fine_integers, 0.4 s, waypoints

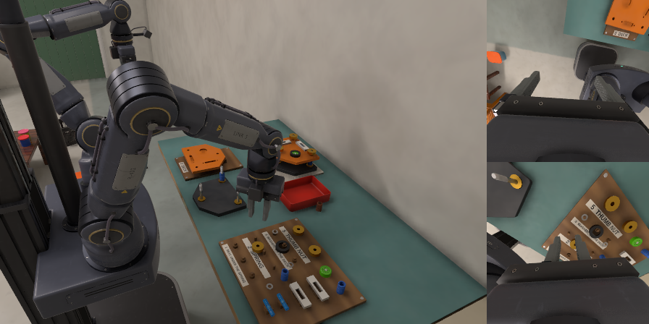R 416 -246 84, 0 1 -100, 72 -69 -1, 28. L 203 382 276, 0 0 -100, 10 -100 0, 110. Base. Camera 107 -821 663, 35 77 -54, 91 -40 2
41646,-24563,8423,-28830,-12244,-43,2794,20270,38159,27609,-31347,-1546,-28,11000,0,0,0

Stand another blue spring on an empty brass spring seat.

41551,-39270,6007,-27735,-14833,-49,2794,20263,38133,27623,-31339,-1546,-33,11000,-1,1,1
